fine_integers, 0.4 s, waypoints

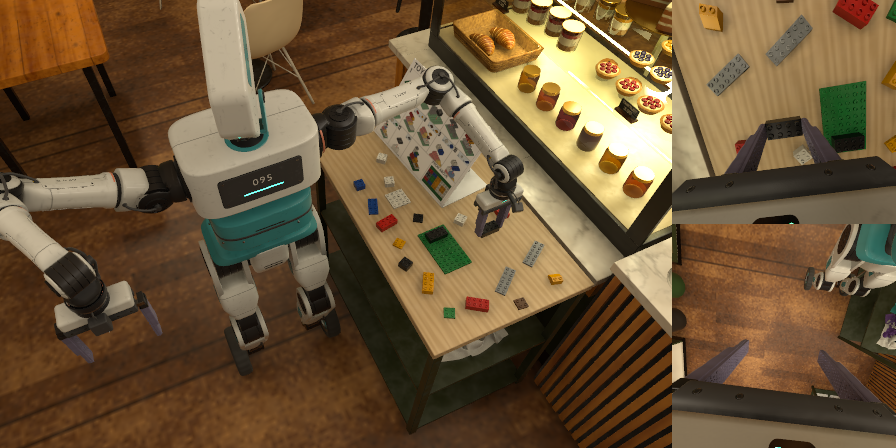R 366 -392 1151, 0 0 -100, 0 100 0, 128. L 288 627 855, 1 1 -100, 0 -100 -1, 63. Base. Camera 970 -174 2146, -55 24 -80, 42 91 -2
36575,-39190,115067,-17,-31413,6,12800,28793,62657,85511,-31286,64,-85,6260,0,0,0

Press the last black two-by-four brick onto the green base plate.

36576,-39192,115068,-17,-31420,1,12800,27135,53117,85675,-31393,-118,-16,5277,-9,-3,1
